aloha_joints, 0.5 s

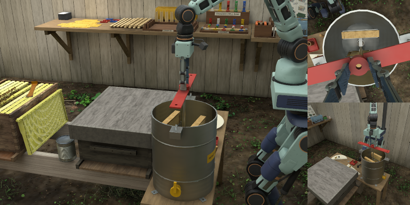R joints -32 25 -2 93 1 63 30, 467 254 488, -1 -1 -100, 1 100 -1, 43. Torso joints 374. Base. Camera 232 1605 1000, 24 -88 -40, -97 -25 -2
[-0.556, 0.432, -0.039, 1.623, 0.016, 1.095, 0.520, 0.31, 0.374, 0.000, 0.000, 0.000]

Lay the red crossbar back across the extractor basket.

[-0.564, 0.453, -0.034, 1.619, 0.018, 1.073, 0.531, 0.24, 0.374, 0.000, 0.000, 0.000]
